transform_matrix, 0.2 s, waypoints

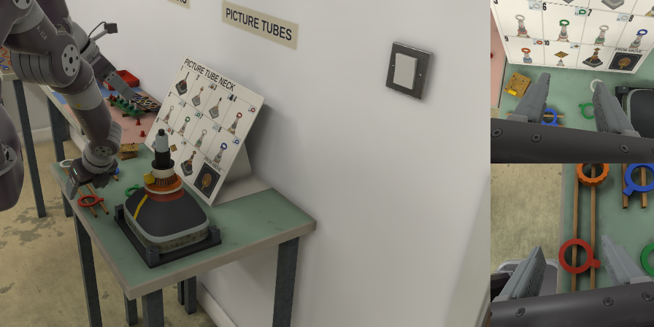R 321 200 53, -9 58 -81, 99 16 0, 73. L 473 284 254, 63 -8 -77, -12 -99 1, 56. Base. Camera 33 -895 690, 51 73 -46, 83 -56 3
right matrix: -0.131 0.987 -0.091 0.321 0.801 0.159 0.578 0.200 0.585 0.003 -0.811 0.053; gripper: 0.073
left matrix: 0.763 -0.118 0.635 0.473 -0.086 -0.993 -0.082 0.284 0.640 0.008 -0.768 0.254; gripper: 0.056
base: 0.000 0.000 0.000

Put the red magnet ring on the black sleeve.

right matrix: -0.131 0.987 -0.091 0.321 0.801 0.159 0.578 0.201 0.585 0.003 -0.811 0.050
left matrix: 0.764 -0.119 0.635 0.473 -0.087 -0.993 -0.082 0.284 0.640 0.008 -0.768 0.254
